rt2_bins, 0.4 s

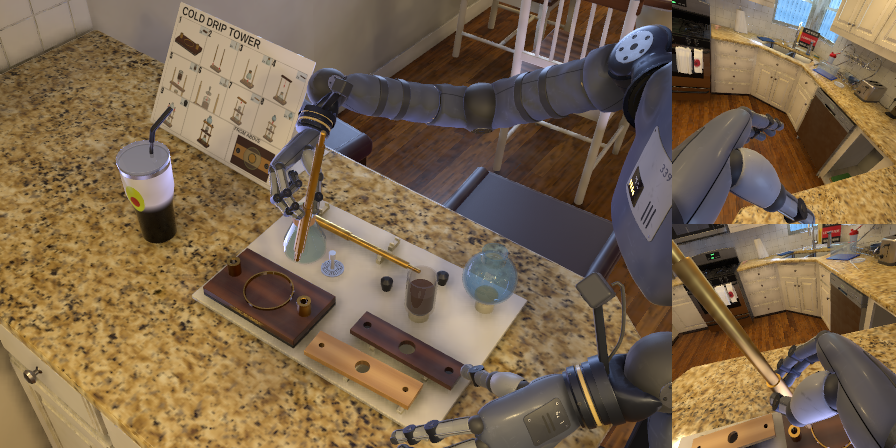R 612 -121 266, -28 70 -66, 90 44 8, 13, tips 14 33 124, 23 61 125, 6 61 125, -10 43 56, -22 42 51. L 451 368 438, 63 -50 -59, -65 -76 -5, 96, tips 15 12 123, 21 -106 124, 4 -106 125, -13 -107 122, -28 -104 102. Base. Camera 552 807 1110, 1 -73 -69, -100 -1 0

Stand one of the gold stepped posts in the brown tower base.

0 135 144 102 151 155 127 255 128 128 128 128 128 128 128 128 128 128 128 128 128 128 128 128 128 128 128 128 128 0 128 128 128 128 128 128 128 128 128 128 128 128 128 128 128 128 128 128
